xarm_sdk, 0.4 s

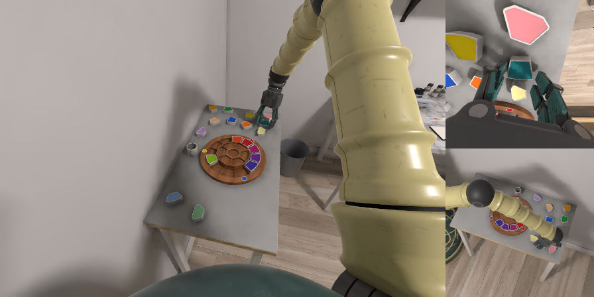R 797 -453 33, -16 21 -97, -81 -58 0, 57. Base. Camera 128 -26 608, 68 -22 -70, -30 -95 0
arm.set_servo_cartesian([797.0, -452.6, 33.2, 179.7, 15.2, -54.7])
arm.set_gripper_position(436)
base.move(0.0, 0.0, 0.0)

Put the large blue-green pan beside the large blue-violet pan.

arm.set_servo_cartesian([797.7, -452.5, 33.5, 179.7, 15.2, -54.2])
arm.set_gripper_position(314)
base.move(0.1, 0.0, 0.0)
